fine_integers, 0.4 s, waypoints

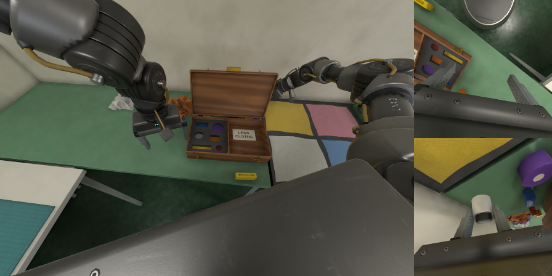R 651 -515 82, 44 47 -77, -73 68 -1, 38. L 386 30 246, 0 0 -100, 0 100 0, 110. Base. Camera 119 -20 612, 54 -17 -83, -29 -96 0
65068,-51471,8173,-9987,22711,3499,3847,38639,2956,24632,11,-31398,-2,11000,0,0,0

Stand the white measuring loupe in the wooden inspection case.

55828,-56105,10654,-9075,23001,3263,30,38583,2885,24666,9,-31410,-9,11000,2,1,0
